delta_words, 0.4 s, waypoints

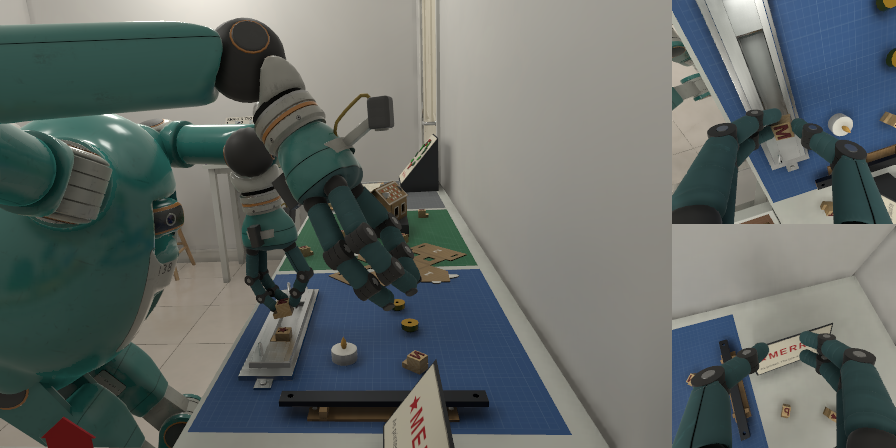R 43 152 377, 52 79 -33, -38 -13 -92, 33, tips 0 -26 145, 12 25 147, -12 25 147. L -101 307 699, 13 99 0, 90 -12 -41, 13, tips 0 16 145, 12 -11 145, -12 -17 147. Base. Camera 379, -2 26 96, 100 6 0

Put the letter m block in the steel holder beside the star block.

R right 0 tipaway 0 open 1t500500500i500500499m500500499 L down 17 near 3 tipnear 13 ccw 2 tipright 4 close 13t500498500i500499501m500504499
